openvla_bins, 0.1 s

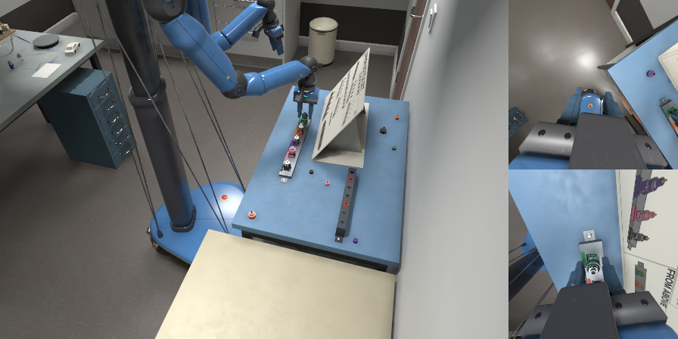R 210 -227 1572, 4 71 71, 96 17 -23, 33. L 106 -542 1717, 26 60 76, 44 62 -65, 40. Base. Camera 1067, -4 -70 -71

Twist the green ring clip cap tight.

128 127 128 126 99 99 90 128 128 128 128 128 128 110 128 128 128
